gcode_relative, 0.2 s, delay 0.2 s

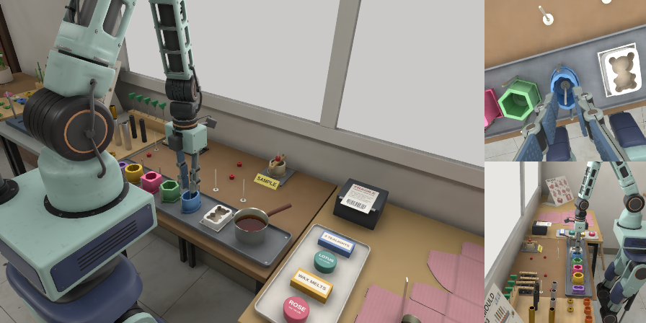R 331 26 92, 0 0 -100, 0 -100 0, 24. Base. Camera -229 -519 634, 72 47 -52, 56 -83 3

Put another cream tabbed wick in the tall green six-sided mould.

G91 G1 X4.0 Y-2.9 Z23.3
